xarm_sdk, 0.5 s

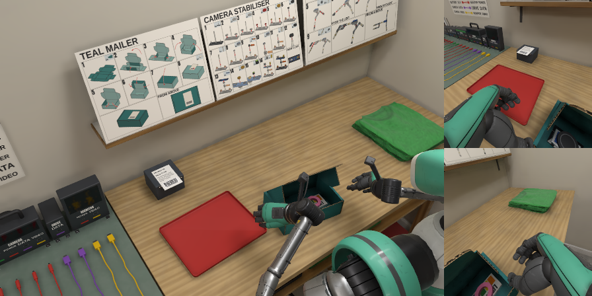R 441 -123 987, 59 34 -73, 40 -91 -11, 25, tips 15 27 124, 21 67 125, 4 67 125, -13 67 122, -27 70 109. L 447 182 984, 44 -35 -83, -52 -85 8, 68, tips 15 -5 124, 21 -89 126, 4 -89 125, -12 -89 122, -27 -90 109. Base. Camera -273 661 2019, 69 -29 -66, -40 -92 -2
right.set_servo_cartesian([440.9, -122.7, 987.4, -171.7, -42.0, 17.9])
right.set_gripper_position(220)
right.move_thumb(15.5, 26.9, 124.2)
right.move_index(20.7, 66.6, 125.3)
right.move_middle(3.9, 67.0, 125.3)
right.move_ring(-12.8, 67.4, 122.0)
right.move_little(-26.9, 69.7, 109.4)
left.set_servo_cartesian([447.1, 182.4, 983.7, 174.5, -33.6, -28.5])
left.set_gripper_position(606)
left.move_thumb(15.4, -5.2, 124.1)
left.move_index(21.4, -88.8, 125.9)
left.move_middle(4.0, -88.6, 125.3)
left.move_ring(-12.3, -89.3, 121.8)
left.move_little(-27.1, -89.7, 109.0)
base.move(0.0, 0.0, 0.0)

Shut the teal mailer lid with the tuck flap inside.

right.set_servo_cartesian([446.4, -139.7, 995.3, -176.7, -25.6, 36.4])
right.set_gripper_position(222)
right.move_thumb(15.5, 27.0, 124.2)
right.move_middle(3.9, 67.3, 125.3)
right.move_ring(-12.8, 67.4, 121.9)
right.move_little(-27.0, 69.9, 109.4)
left.set_servo_cartesian([472.7, 213.1, 989.1, 177.7, -15.5, -58.4])
left.set_gripper_position(609)
left.move_thumb(15.5, -5.1, 124.0)
left.move_index(21.4, -88.9, 125.9)
left.move_middle(4.0, -88.7, 125.4)
left.move_ring(-12.3, -88.7, 121.3)
left.move_little(-28.0, -91.1, 108.6)
base.move(0.1, 0.2, 0.0)
